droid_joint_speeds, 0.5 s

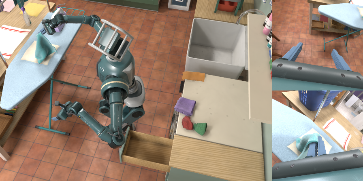R joints 84 71 -58 102 -113 67 -12, 577 -394 1118, 82 1 -57, 39 -75 54, 4. L joints 1 77 25 132 88 -71 10, 416 301 1048, 64 -36 -67, -50 -87 0, 90. Torso joints 334. Base. Camera 48 1270 2458, -8 -61 -79, -99 12 0

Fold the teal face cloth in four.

[0.35, -0.34, 0.05, -0.22, 0.10, 0.45, -0.58, 0.94, 0.00, 0.00, 0.00, 0.00, 0.00, 0.00, 0.00, 0.18, 0.001, 0.000, 0.000, 0.000]
